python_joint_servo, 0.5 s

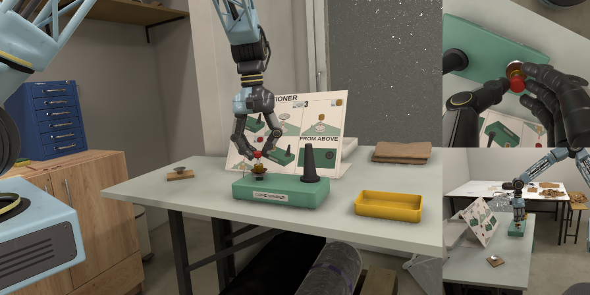R joints 37 38 50 105 -36 54 -93, 701 -1 136, 0 0 -100, -53 85 0, 22, tips 0 -22 176, 30 16 176, 0 24 178, -30 17 176. Torso joints 497. Camera 43 -577 321, 66 73 -19, 72 -68 -10
arm.servo_j([0.645, 0.662, 0.875, 1.832, -0.622, 0.942, -1.621])
arm.gripper.move(0.022)
arm.move_thumb(0.000, -0.022, 0.176)
arm.move_index(0.030, 0.016, 0.176)
arm.move_middle(0.000, 0.024, 0.178)
arm.move_ring(-0.030, 0.017, 0.176)
torso.move(0.497)

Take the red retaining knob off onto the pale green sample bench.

arm.servo_j([0.659, 0.638, 0.899, 1.819, -0.595, 0.976, -1.628])
arm.gripper.move(0.007)
arm.move_thumb(0.000, -0.014, 0.173)
arm.move_middle(0.000, 0.015, 0.176)
